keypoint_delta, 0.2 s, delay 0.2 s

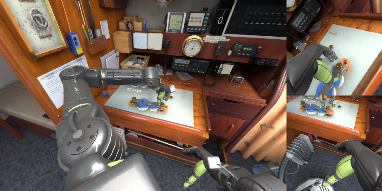R 155 462 165, -51 86 5, 29 12 95, 96, tips 15 -12 123, 21 106 124, 4 106 125, -13 107 122, -28 104 102. L 111 434 493, -1 100 0, -68 0 -73, 40, tips 15 -19 124, 24 -74 125, 6 -74 125, -10 -40 66, -21 -39 60. Base. Head 59 38. Camera 525, 0 62 78, 100 0 0

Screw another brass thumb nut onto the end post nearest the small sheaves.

R500500500 L500511501505500505496500495t500495500i500502500m500503500l500500500 B500500500
